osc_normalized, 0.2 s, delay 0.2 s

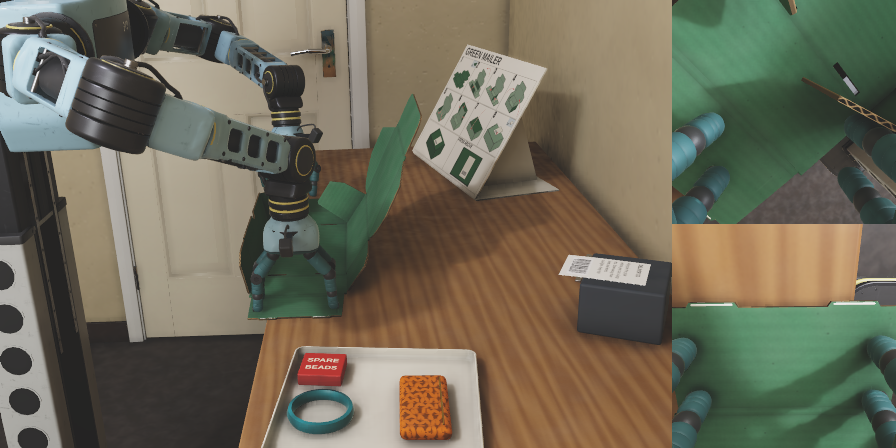R 410 -222 16, 0 0 -100, -100 -1 0, 99, tips 18 -59 131, 19 57 132, -19 58 131, -19 -55 132. L 371 193 53, 2 -21 -98, -65 -75 14, 69, tips 18 42 131, 19 -42 131, -19 -43 131, -19 43 131. Base. Camera 530 -1318 534, -4 94 -34, 100 3 -5

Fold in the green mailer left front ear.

[0.000, 0.000, 0.000, 0.000, 0.000, 0.000, -0.81, 0.000, 0.000, 0.000, 0.000, 0.000, 0.000, 0.000, 0.000, 0.000, 0.000, 0.000, 0.000, 0.027, -0.130, -0.025, -0.025, 0.026, 0.278, -0.25, 0.000, 0.000, 0.000, 0.000, 0.000, 0.000, 0.000, 0.000, 0.000, 0.000, 0.000, 0.000, 0.000, 0.000, 0.000]
